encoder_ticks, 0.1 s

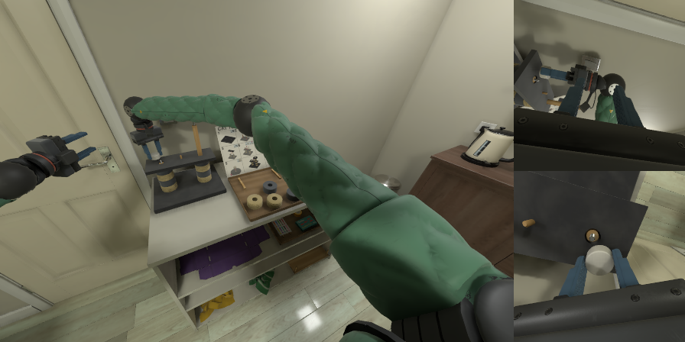R joints 99 1 -103 52 -75 86 -162, 972 145 1075, 0 0 -100, -52 86 0, 39. L joints 61 67 -57 120 16 -25 -25, 840 297 1220, 90 -43 0, 0 0 100, 44. Torso joints 690. Base. Head -22 34. Camera 147 -27 1467, 76 -32 -57, -38 -93 1
3177,2059,881,2637,1191,3021,205,39,2743,2811,1400,3412,2224,1758,1765,44,690,0,0,2048,1795,2436

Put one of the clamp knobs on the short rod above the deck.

3177,2062,881,2641,1191,3020,207,29,2743,2811,1400,3412,2224,1759,1765,44,690,0,0,2048,1797,2436
